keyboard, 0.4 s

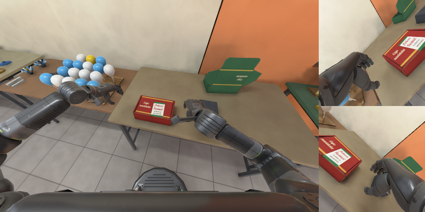R 142 450 315, 1 97 26, 0 -26 97, 57, tips 14 11 124, 21 83 126, 4 83 125, -12 84 121, -28 85 109. L -245 450 421, 13 97 22, -49 26 -83, 57, tips 14 -10 124, 21 -83 125, 4 -83 125, -12 -83 122, -27 -86 109. Base. Head 0 50. Camera 632, 0 78 63, 100 0 0

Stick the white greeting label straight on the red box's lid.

esc
